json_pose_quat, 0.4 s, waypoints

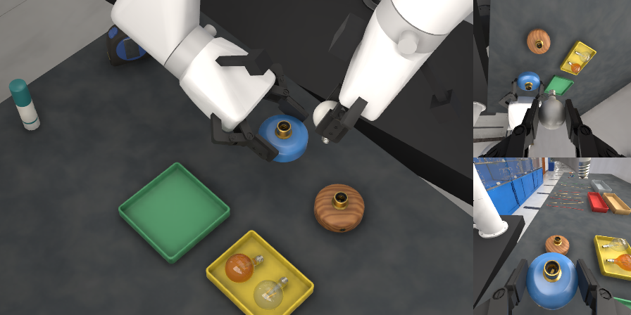R 354 70 93, -3 92 -40, 100 3 1, 69. L 377 166 234, 26 -28 -92, 94 31 16, 38. Camera 895 401 969, -45 -33 -83, -59 81 -1
{"right": {"position": [0.354, 0.070, 0.093], "rotation": [0.393, -0.580, -0.601, -0.384], "gripper": 0.069}, "left": {"position": [0.377, 0.166, 0.234], "rotation": [0.191, 0.585, 0.788, -0.037], "gripper": 0.038}}

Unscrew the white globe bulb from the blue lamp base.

{"right": {"position": [0.343, 0.036, 0.038], "rotation": [0.431, -0.523, -0.646, -0.352], "gripper": 0.058}, "left": {"position": [0.399, 0.138, 0.220], "rotation": [0.198, 0.775, 0.600, -0.003], "gripper": 0.034}}
